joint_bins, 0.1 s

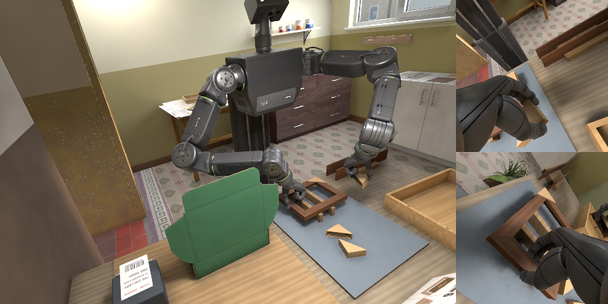R joints 16 46 -45 117 -125 67 134, 373 -139 877, 16 -17 -97, 0 98 -18, 18, tips 12 24 104, 19 54 105, 6 55 105, -9 36 47, -18 35 43. L joints 92 11 -122 77 116 -79 -115, 474 80 957, 25 22 -94, 96 5 27, 29, tips 12 -16 105, 21 -58 105, 5 -58 105, -8 -34 53, -18 -34 48. Torso joints 832. Base. Camera 909 -593 1442, -83 36 -43, 46 88 -13

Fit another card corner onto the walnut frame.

128 128 128 128 128 128 128 10 128 128 128 128 128 128 128 128 128 128 128 128 128 128 128 123 126 125 128 120 131 122 80 127 130 128 128 128 128 129 128 128 128 128 128 128 128 128 128 128 128 128
